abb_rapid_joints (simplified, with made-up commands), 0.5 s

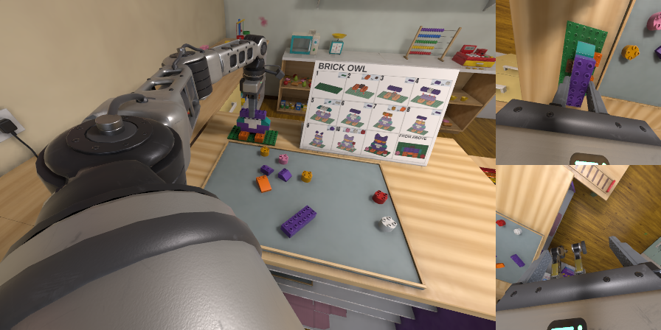R joints 132 32 -117 73 -57 98 -146, 496 -220 339, 0 0 -100, 0 -100 0, 110. L joints 82 67 -78 41 85 -91 -71, 429 638 108, 0 0 -100, -69 -72 0, 30. Torso joints 337. Base. Head 60 43. Camera 81 72 455, 36 63 -68, 87 -50 0
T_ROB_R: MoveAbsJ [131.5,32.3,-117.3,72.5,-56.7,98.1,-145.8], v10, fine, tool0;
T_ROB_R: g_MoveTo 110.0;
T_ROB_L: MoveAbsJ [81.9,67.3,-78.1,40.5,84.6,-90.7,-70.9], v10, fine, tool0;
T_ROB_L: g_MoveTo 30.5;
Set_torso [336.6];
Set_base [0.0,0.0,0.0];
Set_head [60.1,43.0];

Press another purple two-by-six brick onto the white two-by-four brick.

T_ROB_L: MoveAbsJ [81.2,67.3,-77.8,41.1,84.8,-90.2,-70.4], v10, fine, tool0;
T_ROB_L: g_MoveTo 0.0;
